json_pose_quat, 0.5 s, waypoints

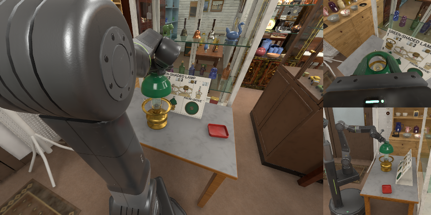R 512 -229 387, 78 -3 -62, -5 -100 0, 57. Camera -89 -32 643, 73 -28 -62, -36 -93 0
{"arm": {"position": [0.512, -0.229, 0.387], "rotation": [0.009, 0.899, -0.022, 0.436], "gripper": 0.057}}

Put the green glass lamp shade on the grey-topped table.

{"arm": {"position": [0.477, -0.293, 0.467], "rotation": [0.030, 0.896, -0.065, 0.437], "gripper": 0.046}}
